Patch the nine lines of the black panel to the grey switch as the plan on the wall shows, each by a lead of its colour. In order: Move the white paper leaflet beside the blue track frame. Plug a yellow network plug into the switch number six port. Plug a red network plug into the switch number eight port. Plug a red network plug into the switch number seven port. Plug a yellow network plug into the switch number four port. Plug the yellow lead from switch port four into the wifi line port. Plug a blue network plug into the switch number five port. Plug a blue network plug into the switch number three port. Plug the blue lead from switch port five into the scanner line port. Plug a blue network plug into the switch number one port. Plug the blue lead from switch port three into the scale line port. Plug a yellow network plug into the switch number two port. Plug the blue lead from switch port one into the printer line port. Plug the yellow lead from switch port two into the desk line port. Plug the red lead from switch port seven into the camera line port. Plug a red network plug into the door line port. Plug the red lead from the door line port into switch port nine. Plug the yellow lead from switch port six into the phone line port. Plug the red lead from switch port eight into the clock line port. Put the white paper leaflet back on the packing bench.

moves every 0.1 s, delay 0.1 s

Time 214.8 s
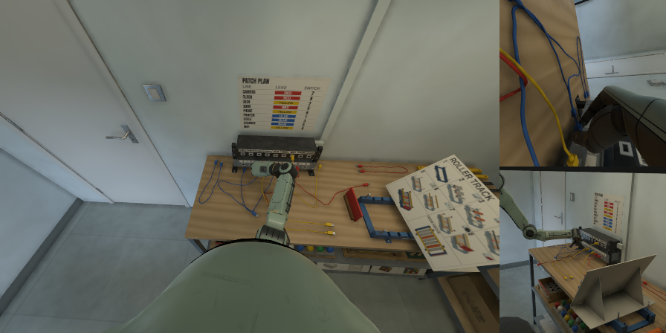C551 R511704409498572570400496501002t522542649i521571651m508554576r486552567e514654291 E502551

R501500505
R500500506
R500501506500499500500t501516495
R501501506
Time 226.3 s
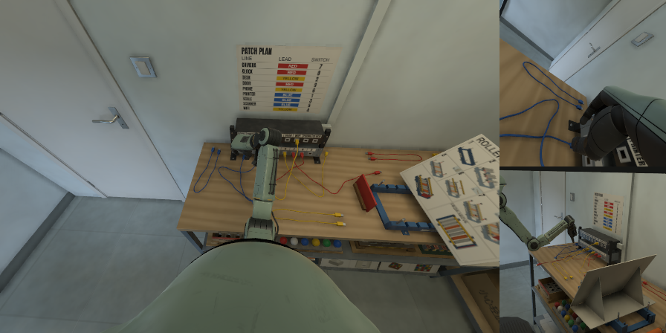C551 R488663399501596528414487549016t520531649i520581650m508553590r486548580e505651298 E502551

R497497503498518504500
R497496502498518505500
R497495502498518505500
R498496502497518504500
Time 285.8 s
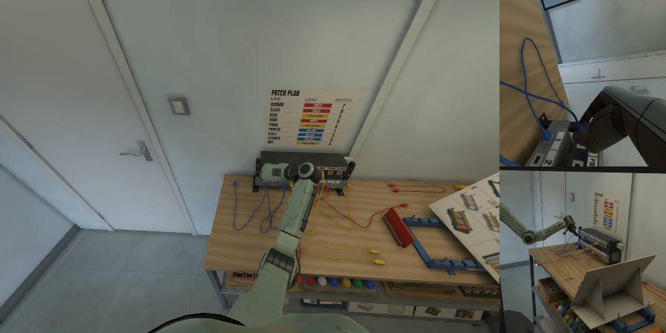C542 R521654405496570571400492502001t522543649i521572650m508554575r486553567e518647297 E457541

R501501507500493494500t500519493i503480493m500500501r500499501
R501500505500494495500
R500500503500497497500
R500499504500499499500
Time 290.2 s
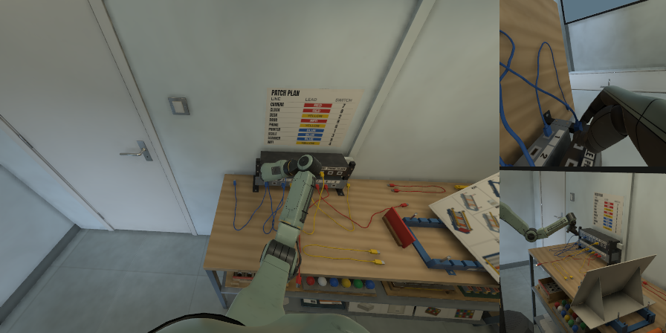C542 R521653406495570571401504489001t521543649i521572650m508554577r486552568e519642302 E457541

hold
hold
R501501505500501502500
R502503510500502504500
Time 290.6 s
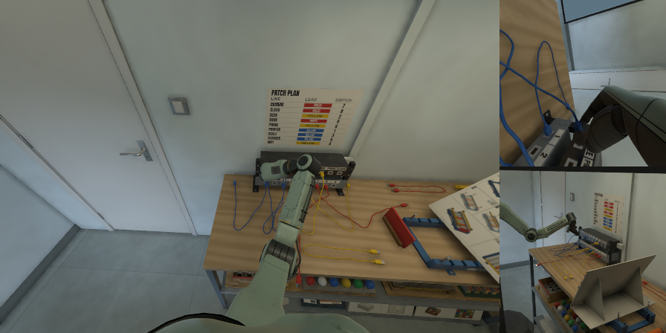C542 R521653407496570571401504490001t521542649i521572650m508554576r486552567e519642302 E457541

R502502510500502503500
R501501508
R500500507
R500500507501500500500
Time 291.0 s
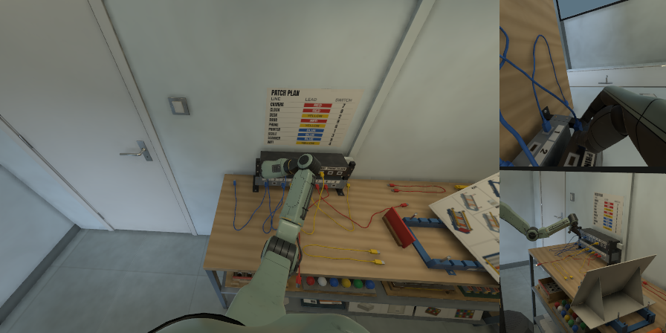C542 R521654411495570571400501492001t521542649i521572650m508554576r486552567e520640304 E457541

R500500507501499500500
R501501507500498500500
R501501506500498500500t501524491i504476491
Rt502528489i505472488
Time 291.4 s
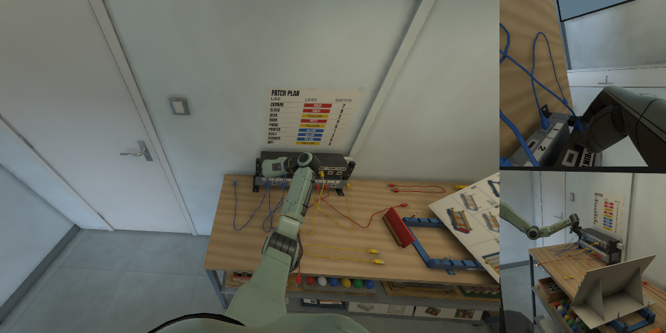C541 R522654414493570571401501490001t521543649i521572650m508554576r486552567e521638306 E457541

R500501503500500500500t502531487i506468486
Rt503535484i506464483
Rt503541480i506459478
R500501504t504541479
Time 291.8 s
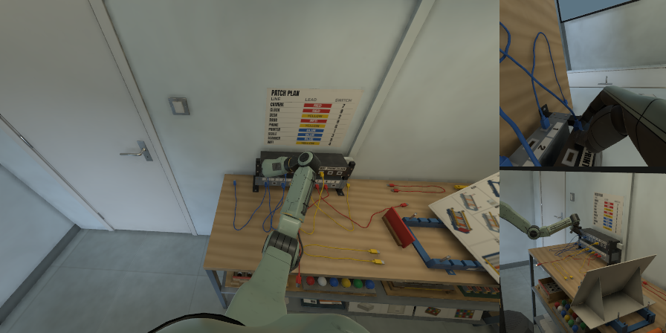C541 R522654414493570571401500489000t521543648i522572650m508554576r486551567e521637307 E457541

R500501506i508459478
R500501507
R500501507
hold
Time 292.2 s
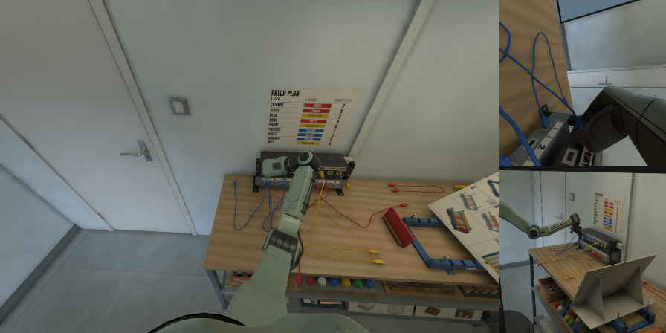C541 R522654415492570571401500489000t521544648i521572650m508554576r486552567e521637308 E457541

Rt502531486i506467485
R500502503t501511497i502488497
R499502501t500499500i500501500
R499502500
R499501498
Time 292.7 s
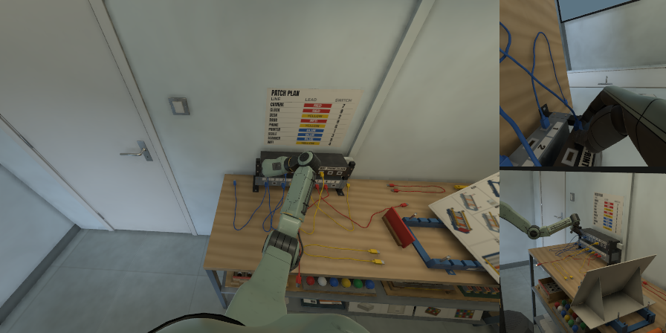C542 R522654414493570571401501489002t522543648i522573651m508554576r486552567e521637307 E457541

R499501491t500500499i500500499
R498501483t500498500i499502500
R498501482t500497500i499503500
R498500486
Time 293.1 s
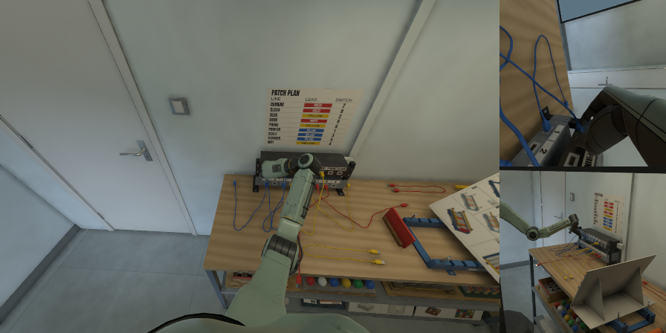C542 R521655410493570571401501489005t521540648i521575650m508554576r486551567e520640303 E457541

R499501493t500498500i500500499m500500502r500499502
Rt499499500i500499500r500498506
R500500500i500499500m500499508r500497508
Rt498503500i500496500m499499513r500498510
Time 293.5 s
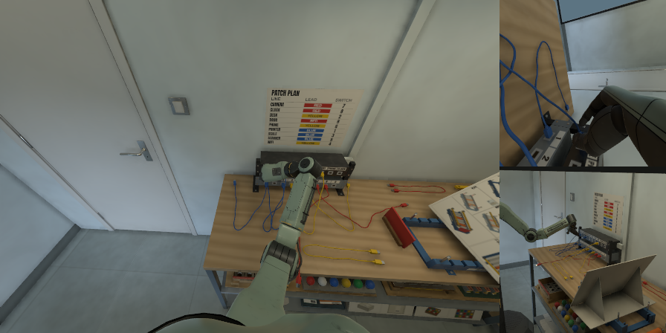C542 R521655406493570571401501489008t521538648i521576650m508554577r486550570e520643301 E457541

Rt499504500i501494500
Ri501494500
Rt500503500i501494500m500500501
Rt500503500i501494500
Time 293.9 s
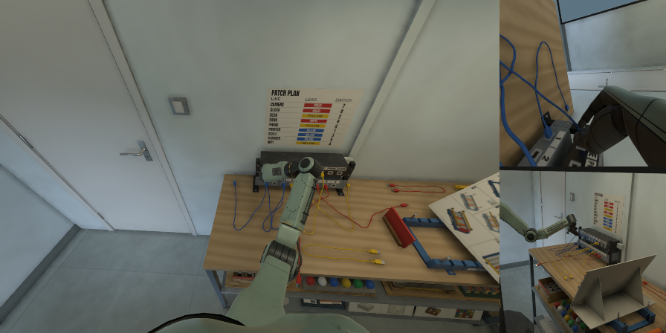C542 R521655406493570571401501489001t520541648i522571651m507553590r486548580e520643301 E457541

Rt500503500i501494500
Rt500504500i501494499
Rt500501500i501494499
Rt500506498i501492497
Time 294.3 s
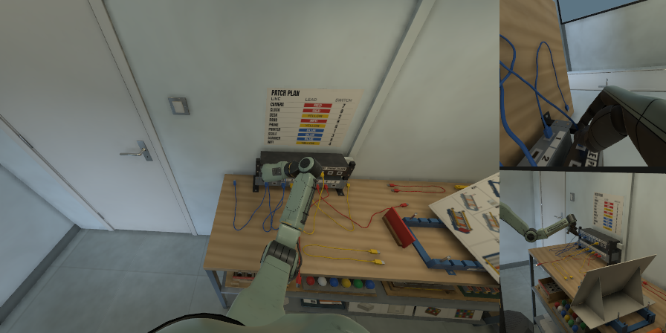C542 R521655406493570571401500489000t520544649i522565651m508552589r486548580e520643301 E457541

Rt500507498i501491497m500500498r500500498
R501500505
R502500512m500500497r500501497
R503499517
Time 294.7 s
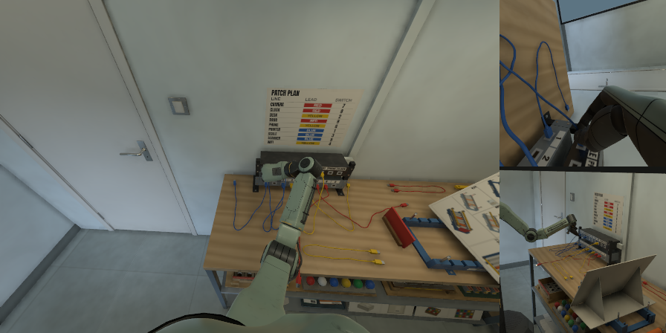C542 R521655407493570571401500489000t520544649i522564651m508552588r486548578e520642302 E457541

R503500519t499507498
R503502518t496505498
R503502519
R503503519
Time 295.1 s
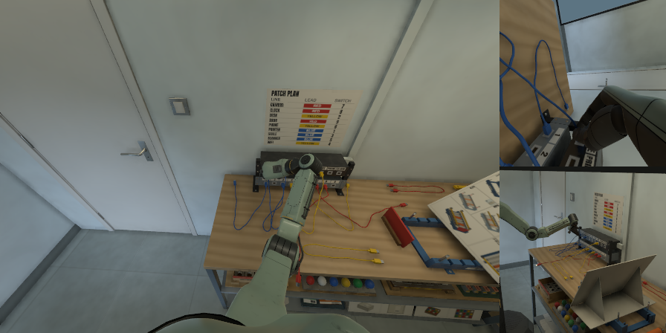C541 R522654411492571570401500489000t525547648i523566651m508552586r486549577e521639307 E457541

hold
R505504514t495504499i501487496m500500499r500500499
Rt495505499i501486496
Rt496506498i502484495
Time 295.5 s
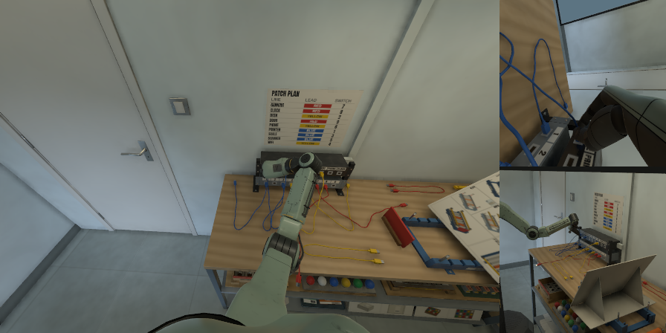C541 R522654412492571570401500488000t525548647i522568652m508552586r486549576e522638307 E457541

hold
Rt496508497i503482494m500500499r500500499
R503505510t496506498i502484495
R500505501t495499500i500493497m500500502r500500502
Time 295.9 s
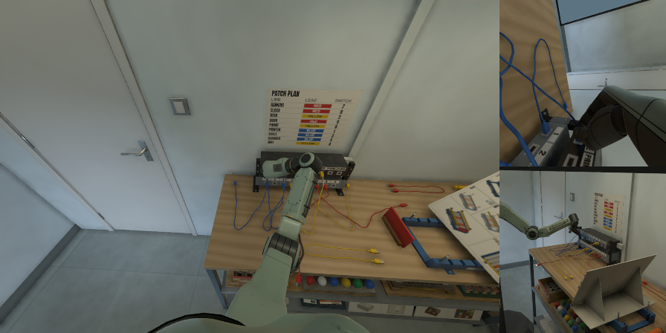C541 R522654412491571570401500488000t525549647i522568652m508552585r486549575e522638307 E457541

R499505497t495492501i499503498m500500504r500499504
R500505497t495490501i499507499m500500505r500499504
R500499496500501500500t496496501i500501499m500500503
R501491492500502501500t498496501i500503500r500500501
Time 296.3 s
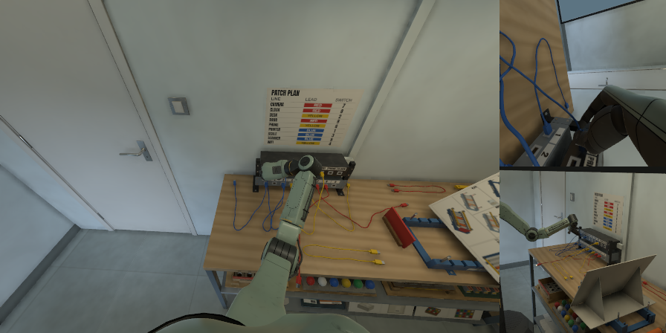C542 R521655408493570571401500490002t520541648i521572650m508552589r486548579e520641302 E457541

R504488489501506503500t500495500i500505500
R507490489501510504500t500493500i499507500
R509492491502513506500t500499500i499502500
R510494492502516507500t500498500i499503500
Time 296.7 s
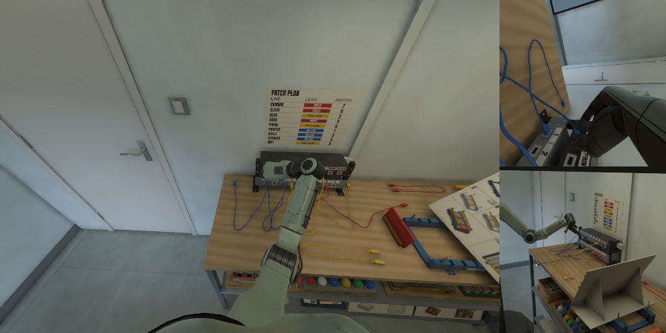C542 R523650404498569572400496501010t519536649i521576650m508552590r486548579e520645299 E457541

R509496493502516507500t500495500i499505500
R509497494503516508500
R510498494503517508500
R510498493502516508500
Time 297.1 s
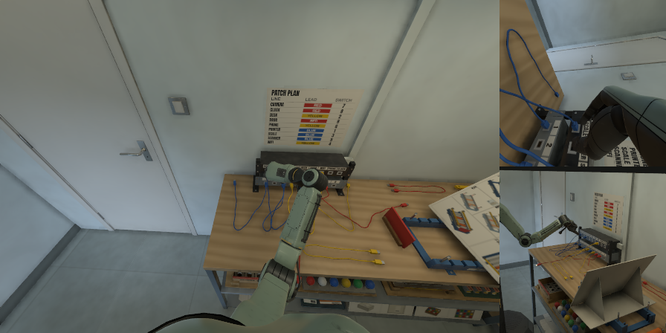C542 R528648401508567574405484525016t519531649i520580650m508552590r486548579e518652290 E457541

R510497493503516509500
R511497494503516509500
R510498493503516509500
R511497492503516508500
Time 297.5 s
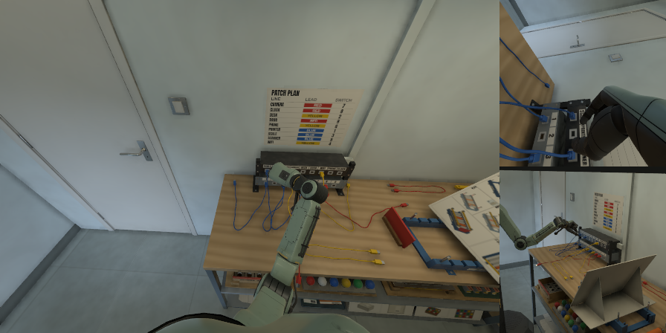C542 R533647399517566573417470547017t519531649i520581650m508552590r486548579e514657282 E457541

R511497492503516508500
R512497492503516508500
R513498492504516508500
R513498491504516508500
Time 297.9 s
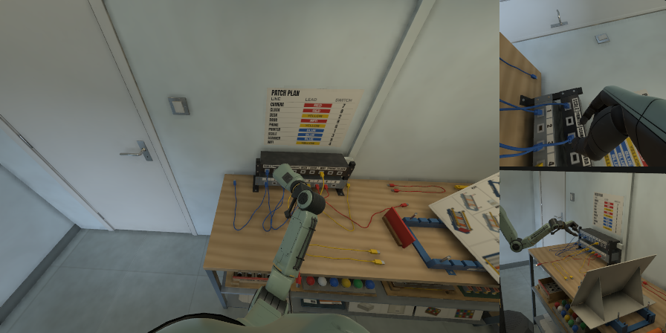C542 R539646395526566571435458563017t519531649i520581650m508552590r486548579e510662274 E457541

R513498491503516508500
R513497491503516508500
R513498491503516508500
R514499491504516508500
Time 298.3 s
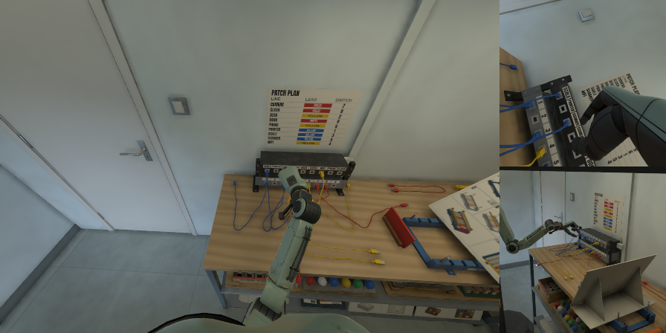C542 R545645391534566566459447574017t519531649i520581650m508552590r486548579e506665268 E457541

R514499491504516507500
R515499491504517507500
R515499491504517508500
R516500490504516508500
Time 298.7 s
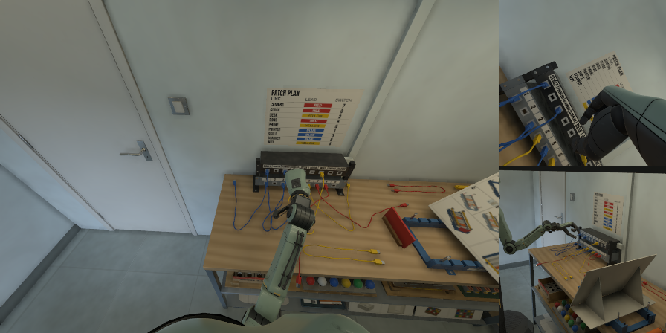C542 R552644386542567561485439578017t519531649i520581650m508552590r486548579e503667263 E457541

R516501490504516507500
R516502490505516507500
R516502489505516508500
R517503489506515508500
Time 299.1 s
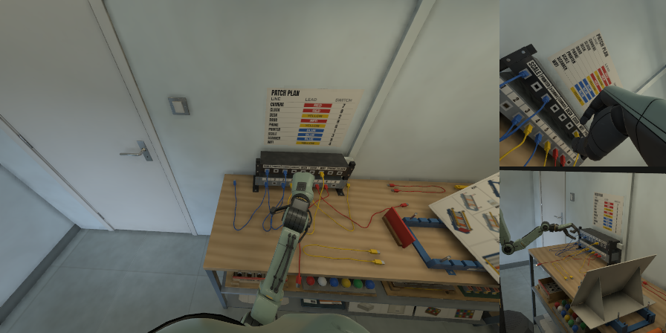C542 R560645381547569555511433574017t519531649i520581650m508552590r486548579e500668260 E457541

R517503489506515508500
R517503489506515508500
R518504489507516508500
R518505489508515508500
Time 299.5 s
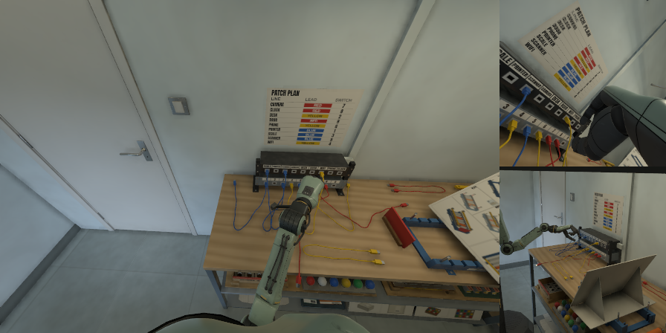C542 R568646376551570551536429561017t519531649i520581650m508552590r486548579e499669258 E457541

R517505488508515507500
R517505488508515507500
R517505489508515507500
R518506489508516506500
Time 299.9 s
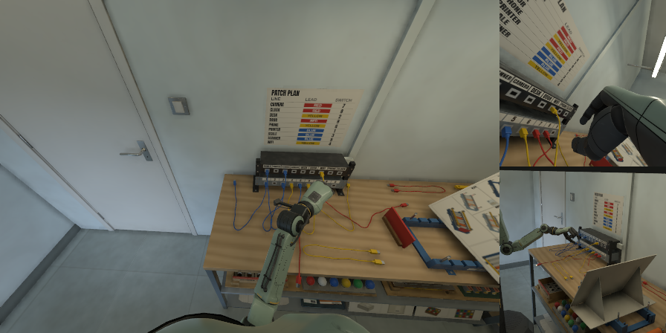C542 R576648371553569548556428542017t519531649i520581650m508552590r486548579e498669257 E457541

R518506488508516506500
R517507488508515506500
R516507489509516505500
R516507489508516504500
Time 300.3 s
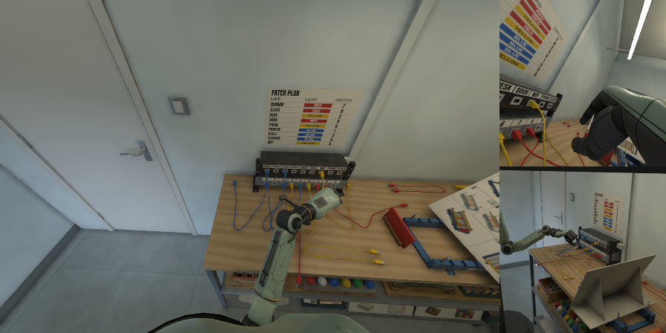C542 R584651365558568544569430518017t519531649i520581650m508552590r486548579e498668259 E457541

R515508489508516504500
R515509489508516504500
R514509489508516504500
R513508490508517504500
